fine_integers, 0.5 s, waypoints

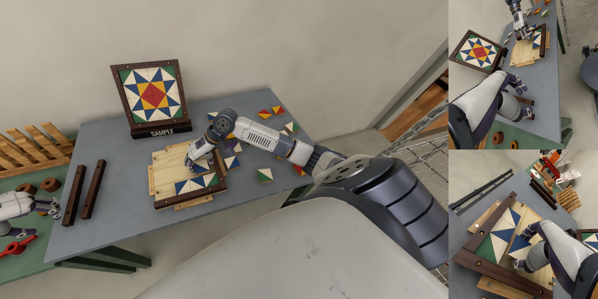R 465 -176 850, 0 0 -100, 31 95 0, 49, tips 15 14 125, 24 78 125, 7 79 125, -10 43 56, -22 42 51. L 479 271 961, 0 1 -100, -26 97 1, 38, tips 15 -20 125, 24 -74 125, 6 -73 125, -10 -40 66, -21 -39 59. Base. Head -35 52. Camera 112 -42 1433, 50 -35 -79, -57 -82 0
46499,-17580,84993,-4936,-30987,20,4933,1536,1421,12458,2394,7840,12525,659,7867,12515,-1001,4290,5600,-2180,4164,5086,47934,27054,96125,4061,-31150,-104,3809,1477,-2029,12452,2357,-7364,12532,620,-7311,12495,-971,-4012,6588,-2094,-3881,5949,0,0,0,-6029,9155

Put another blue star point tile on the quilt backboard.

46208,-17490,82982,-4969,-30994,5,3438,1683,2675,12307,2317,7256,12482,648,7283,12453,-1012,4315,5584,-2144,4165,5082,47926,27050,96134,4062,-31151,-107,3813,1488,-2016,12454,2354,-7368,12529,617,-7315,12491,-976,-4022,6588,-2068,-3871,5950,-4,-16,0,-6012,9156
